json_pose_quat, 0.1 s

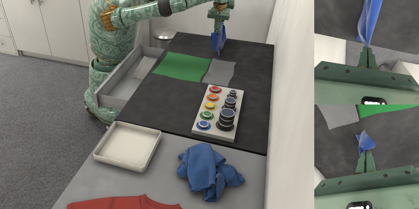R 717 -91 906, 0 -2 -100, -100 -1 0, 3. L 718 83 906, 1 1 -100, -100 0 -1, 1. Base. Camera 918 -1603 1553, -27 75 -61, 94 34 0
{"right": {"position": [0.717, -0.091, 0.906], "rotation": [0.004, 0.710, -0.704, 0.007], "gripper": 0.003}, "left": {"position": [0.718, 0.083, 0.906], "rotation": [0.005, -0.708, 0.706, 0.000], "gripper": 0.001}, "base": [0.000, 0.000, 0.000]}

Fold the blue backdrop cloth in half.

{"right": {"position": [0.708, -0.092, 0.921], "rotation": [0.005, 0.710, -0.704, 0.005], "gripper": 0.000}, "left": {"position": [0.707, 0.082, 0.921], "rotation": [0.003, -0.708, 0.706, 0.002], "gripper": 0.000}}
